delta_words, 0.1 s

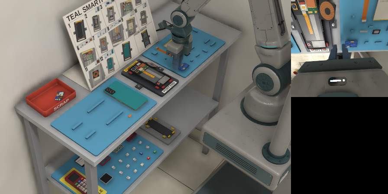R 163 1083 1326, 0 100 0, 59 0 81, 16. Base. Camera 1134, 3 69 72, 100 -4 0

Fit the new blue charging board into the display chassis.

R right 21 down 8 away 20 cw 2 B500500500
